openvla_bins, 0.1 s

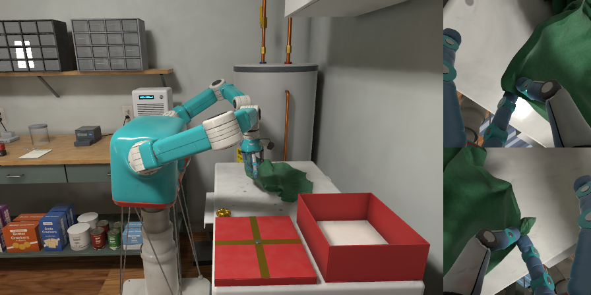R 124 82 1145, 9 95 29, -100 9 2, 0, tips 0 -5 123, 76 0 121, 0 7 126, -75 0 122. L 112 2 1401, 9 95 28, 100 -9 0, 0, tips 0 8 124, 75 0 122, 0 -5 127, -75 0 122. Base. Camera 529, -2 -96 -29

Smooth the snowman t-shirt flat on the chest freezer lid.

122 130 128 128 128 127 0 128 128 128 128 128 128 128 128 128 128 128 128 122 130 129 128 128 127 0 128 128 128 128 128 128 128 128 128 128 128 128 128 128 128
